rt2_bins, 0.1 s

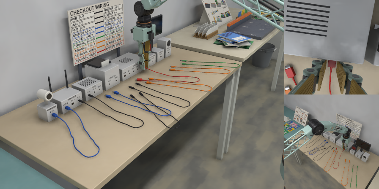R 1030 -202 850, 0 0 -100, 2 -100 0, 28. Base. Camera -14 1186 1567, 54 -70 -47, -80 -61 -1

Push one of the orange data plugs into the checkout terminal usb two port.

0 126 128 132 128 128 129 215 128 128 128
